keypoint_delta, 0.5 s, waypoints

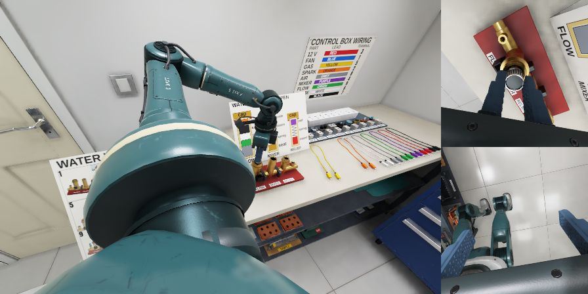R 355 165 -259, 0 100 0, 33 0 -95, 110. L 143 388 436, 0 100 -1, 38 1 92, 22. Base. Head 71 38. Camera 533, 0 62 79, 100 0 0

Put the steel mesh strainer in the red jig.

R500500500 L500515500496499493503499508 B500500500
